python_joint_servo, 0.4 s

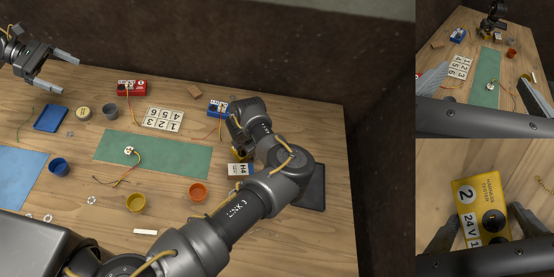R joints 75 40 -95 75 -69 -27 -12, 612 -410 20, 24 -24 -94, -70 -71 0, 85. L joints 62 46 -44 98 -66 24 -120, 554 167 298, 8 -89 -44, -99 -10 4, 110. Torso joints 784. Base. Camera 95 -359 898, 50 10 -86, 24 -97 3
right.servo_j([1.306, 0.697, -1.659, 1.311, -1.200, -0.471, -0.208])
right.gripper.move(0.085)
left.servo_j([1.089, 0.811, -0.768, 1.711, -1.151, 0.427, -2.097])
left.gripper.move(0.110)
torso.move(0.784)
base.move(0.000, 0.000, 0.000)

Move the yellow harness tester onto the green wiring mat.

right.servo_j([1.303, 0.693, -1.660, 1.303, -1.194, -0.470, -0.214])
right.gripper.move(0.045)
